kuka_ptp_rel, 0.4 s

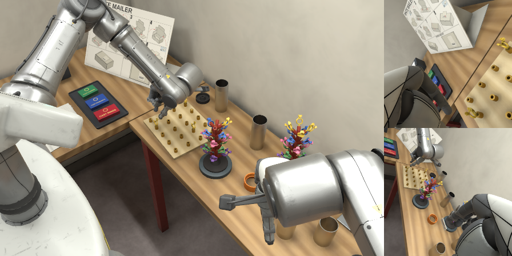R joints 80 96 -49 133 -71 64 -161, 388 -196 389, 0 0 -100, 71 70 0, 104, tips 9 -10 133, 25 112 135, 7 113 135, -11 113 131. L joints 100 60 -125 113 86 -89 141, 547 397 120, -35 10 -93, -18 -98 -4, 12, tips 15 -31 134, 16 -71 136, 7 -47 80, -11 -43 71. Torso joints 721. Base. Camera 69 -405 960, 43 56 -71, 77 -64 -3

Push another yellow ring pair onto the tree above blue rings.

R: PTP_REL {A1 0.07, A2 -0.03, A3 0.02, A4 -0.04, A5 0.05, A6 0.08, A7 0.01}
L: PTP_REL {A1 -4.56, A2 1.29, A3 -0.05, A4 -3.34, A5 -3.11, A6 2.26, A7 0.03}
L: GRIP(11.5)
